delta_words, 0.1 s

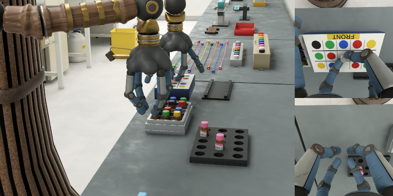R -3 450 1303, 0 100 0, 84 0 54, 28, tips 0 -24 179, 24 0 179, 0 24 179, -24 0 179. L 100 517 1860, 0 100 0, -54 0 84, 11, tips 0 15 178, 130 0 169, 0 -16 178, -130 0 170. Camera 625, -1 31 95, 100 2 0

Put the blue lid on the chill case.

R right 0 open 1t500500500i500500500m500500500r500500500 L left 4 up 40 near 29 tipaway 0 close 11t500480486i492500505m500532477r508500505
